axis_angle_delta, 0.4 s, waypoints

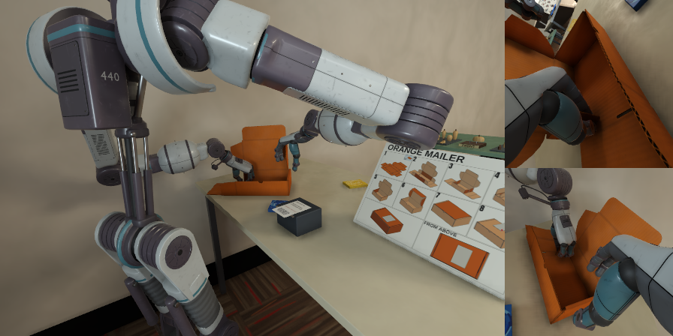R 587 -139 156, 13 22 -97, 41 88 25, 82, tips 22 8 153, 30 110 155, 6 110 155. L 602 106 23, 34 17 -92, -47 88 -1, 0, tips 20 -47 152, 26 -64 152, 6 -63 154. Base. Camera -433 -581 481, 82 50 -29, 50 -86 -9

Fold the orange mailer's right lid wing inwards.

right position: 1.3 6.8 -1.8; rotation: -0.65 0.30 0.70 11.6; gripper: 6.7; thumb: 0.0 0.7 0.0; index: 0.0 -0.5 0.0; middle: 0.0 -0.5 0.0
left position: 0.1 0.4 -1.9; rotation: 0.45 0.89 -0.03 0.9; gripper: 0.1; thumb: 0.5 -2.8 -1.1; index: 0.3 1.5 -0.7; middle: 0.1 0.9 -0.5
base: 0.0 0.0 0.0
